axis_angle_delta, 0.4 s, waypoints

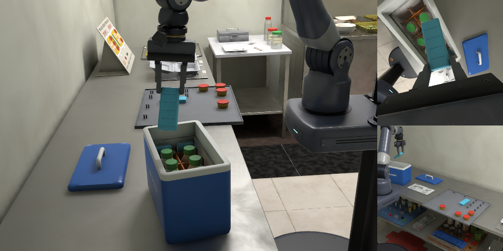R 550 252 317, 9 -1 -100, 99 -6 9, 46. Base. Camera 541 1224 629, -3 -92 -39, -100 5 -4

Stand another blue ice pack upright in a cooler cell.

position: 0.2 8.0 -2.5; rotation: -0.02 0.32 0.95 13.6; gripper: 4.3
base: 0.0 0.0 0.0
